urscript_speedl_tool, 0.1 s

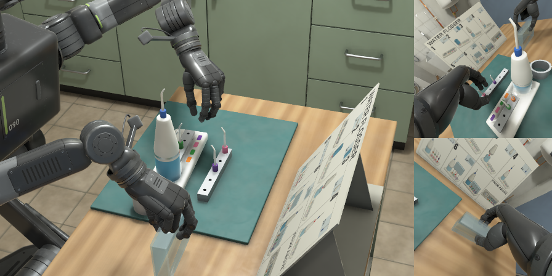R -99 846 862, 0 100 0, 96 0 -28, 28, tips 15 24 124, 23 67 126, 6 67 125, -10 43 56, -22 42 51. L -48 816 1197, -7 98 -20, -68 10 72, 20, tips 15 -29 125, 24 -65 126, 6 -64 126, -10 -40 66, -21 -39 60. Base. Camera 954, -2 60 80, 100 4 0

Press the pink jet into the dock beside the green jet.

speedl(in_tool([0.000, 0.000, 0.000, 0.00, 0.00, 0.00]), a=5) # right
rq_move(220) # right
set_thumb([0.000, 0.000, 0.000]) # right
set_index([0.000, 0.000, 0.000]) # right
set_middle([0.000, 0.000, 0.000]) # right
set_ring([0.000, 0.000, 0.000]) # right
set_little([0.000, 0.000, 0.000]) # right
speedl(in_tool([-0.045, -0.027, 0.015, -0.19, 0.12, 0.99]), a=5) # left
rq_move(201) # left
set_thumb([0.000, 0.000, 0.000]) # left
set_index([0.000, 0.000, 0.000]) # left
set_middle([0.000, 0.000, 0.000]) # left
set_ring([0.000, 0.000, 0.000]) # left
set_little([0.000, 0.000, 0.000]) # left
set_base([0.000, 0.000, 0.00])
